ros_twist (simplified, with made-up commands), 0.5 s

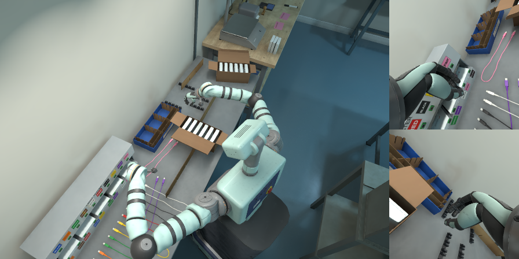R 637 -216 150, 7 1 -100, 95 31 7, 13, tips 13 27 105, 20 52 105, 6 52 105. L 446 338 222, 0 -1 -100, -98 17 0, 13, tips 13 -27 105, 20 -53 105, 6 -53 106. Base. Camera -109 533 1348, 39 -43 -81, -70 -71 3

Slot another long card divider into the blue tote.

right_twist: {linear: {x: -0.052, y: -0.216, z: -0.072}, angular: {x: 0.02, y: 0.02, z: -0.04}}
right_gripper: {position: 0.013}
right_thumb: {thumb_x: 0.000, thumb_y: 0.000, thumb_z: 0.000}
right_index: {index_x: 0.000, index_y: 0.000, index_z: 0.000}
right_middle: {middle_x: 0.000, middle_y: 0.000, middle_z: 0.000}
left_twist: {linear: {x: 0.000, y: -0.001, z: 0.000}, angular: {x: 0.00, y: 0.00, z: 0.00}}
left_gripper: {position: 0.014}
left_thumb: {thumb_x: 0.000, thumb_y: 0.000, thumb_z: 0.000}
left_index: {index_x: 0.000, index_y: 0.000, index_z: 0.000}
left_middle: {middle_x: 0.000, middle_y: 0.000, middle_z: 0.000}
cmd_vel: {linear: {x: 0.000, y: 0.000}, angular: {z: 0.000}}
